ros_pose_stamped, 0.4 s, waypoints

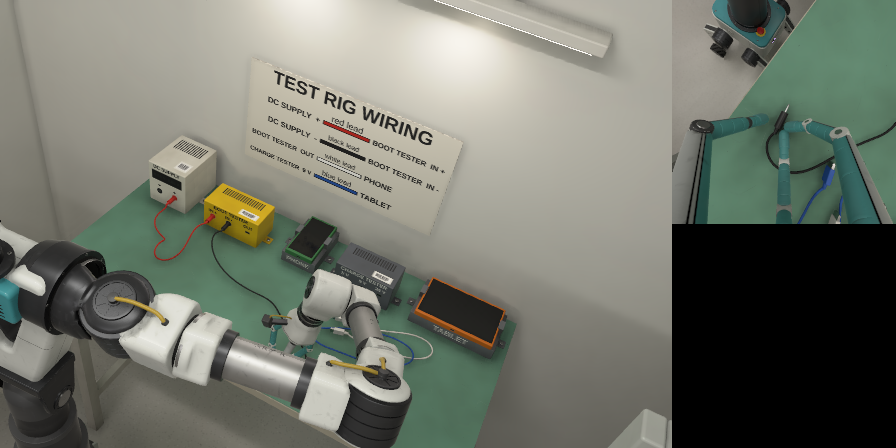R 343 -350 23, -2 26 -97, 100 6 0, 17, tips 0 -31 200, 6 3 200, -6 4 200. Base. Camera -438 -610 1233, 71 18 -68, 37 -91 16
pose: {position: {x: 0.3434, y: -0.3503, z: 0.0231}, orientation: {x: -0.681, y: -0.720, z: -0.089, w: 0.097}}
gripper: {position: 0.0172}
thumb: {thumb_x: 0.0000, thumb_y: -0.0312, thumb_z: 0.1996}
index: {index_x: 0.0059, index_y: 0.0035, index_z: 0.1997}
middle: {middle_x: -0.0059, middle_y: 0.0036, middle_z: 0.1998}
base: {forward: 0.0000, left: 0.0000, turn_left: 0.000}

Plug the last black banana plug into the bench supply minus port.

pose: {position: {x: 0.3471, y: -0.3488, z: 0.0072}, orientation: {x: -0.687, y: -0.715, z: -0.090, w: 0.096}}
gripper: {position: 0.0161}
thumb: {thumb_x: 0.0000, thumb_y: -0.0310, thumb_z: 0.1996}
index: {index_x: 0.0051, index_y: 0.0034, index_z: 0.1995}
middle: {middle_x: -0.0051, middle_y: 0.0035, middle_z: 0.1997}
